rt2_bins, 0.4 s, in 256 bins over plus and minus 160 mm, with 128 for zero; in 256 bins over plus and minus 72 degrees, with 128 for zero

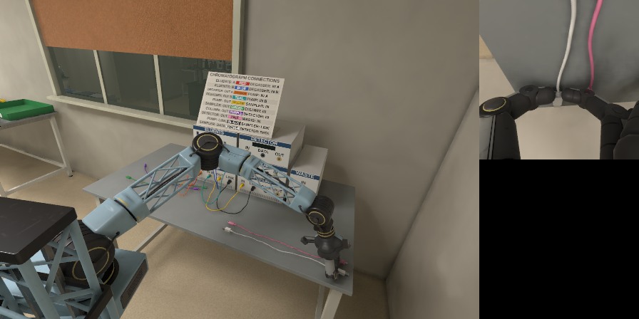R 336 -787 6, -5 -38 -92, 94 -32 8, 8, tips 0 -18 157, 30 124 157, 0 13 161, -30 125 157. Base. Camera -340 -492 774, 88 13 -45, 16 -99 4

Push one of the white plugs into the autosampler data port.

0 128 128 128 128 128 128 255 128 140 121 128 120 135 128 108 115 128 120 135 128 128 128
